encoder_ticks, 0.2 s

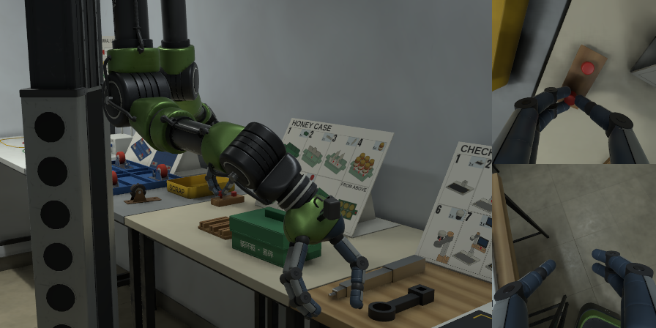R joints 48 -5 91 39 -53 80, 425 -551 152, 22 -47 -86, -90 -43 0, 53, tips 0 -36 146, 12 35 147, -12 34 147. L joints 86 1 72 36 -92 60, 169 544 45, 0 0 -100, 88 -48 0, 5, tips 0 9 143, 12 -13 146, -12 -13 146. Torso joints 788. Base. Camera 350 -1375 507, -5 98 -19, 100 5 0
2596,1993,3085,2495,1445,2958,53,0,-36,146,12,35,147,-12,34,147,3025,2054,2871,2455,1005,2734,5,0,9,143,12,-13,146,-12,-13,146,788,0,0,2048

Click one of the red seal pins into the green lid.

2596,1993,3085,2495,1445,2958,53,0,-36,146,12,35,147,-12,35,147,3022,2039,2920,2454,976,2751,0,0,-17,129,12,10,135,-12,10,135,788,0,0,2048
